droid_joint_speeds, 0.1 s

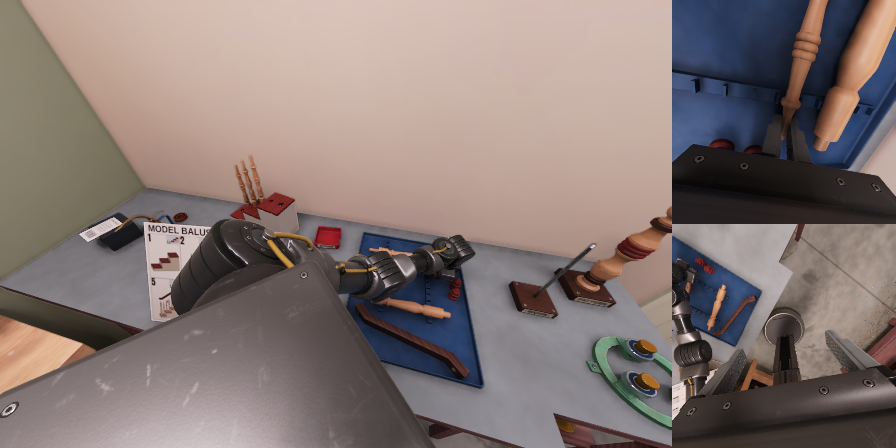R joints 139 14 -102 99 -84 47 173, 444 -108 565, 0 0 -100, 0 -100 0, 110. L joints 43 7 -11 42 -6 -75 146, 690 320 24, 17 17 -97, 67 70 24, 9. Torso joints 938. Base. Head 60 42. Camera 92 72 758, 37 64 -67, 87 -50 0

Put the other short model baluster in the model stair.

[0.00, 0.00, 0.00, 0.00, 0.00, 0.00, 0.01, 0.00, -0.05, 0.02, 0.05, 0.29, -0.02, -0.24, -0.02, 1.00, 0.000, 0.000, 0.000, 0.00, 0.00, 0.00]
